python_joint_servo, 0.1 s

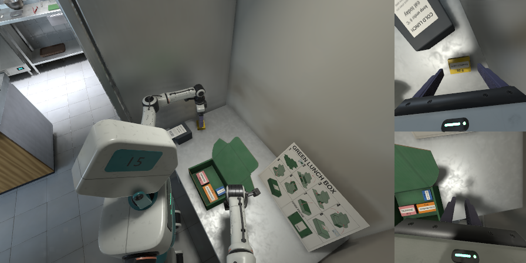R joints 122 15 -114 105 112 -69 80, 417 -30 151, 11 0 -99, 0 -100 0, 29. L joints 110 92 -112 78 90 -88 -14, 346 641 70, 0 -1 -100, 0 100 -1, 107. Torso joints 401. Base. Camera 254 -254 1066, 4 62 -78, 99 -12 -4
right.servo_j([2.136, 0.267, -1.991, 1.828, 1.950, -1.203, 1.394])
right.gripper.move(0.029)
left.servo_j([1.912, 1.608, -1.950, 1.366, 1.573, -1.529, -0.241])
left.gripper.move(0.107)
torso.move(0.401)
base.move(0.000, 0.000, 0.000)

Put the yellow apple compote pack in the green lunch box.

right.servo_j([2.135, 0.267, -1.991, 1.826, 1.951, -1.203, 1.393])
left.servo_j([1.911, 1.608, -1.950, 1.374, 1.566, -1.526, -0.231])
